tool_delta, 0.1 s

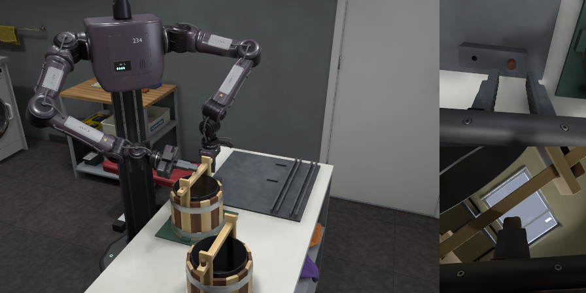R -99 713 1246, 97 18 -18, 25 -50 83, 0. L -46 852 1453, 0 100 1, -35 1 -94, 32. Base. Camera 1778, -1 45 89, 100 1 0

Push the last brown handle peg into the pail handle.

R500500500500500500500 L500499514499500502500 B500500500
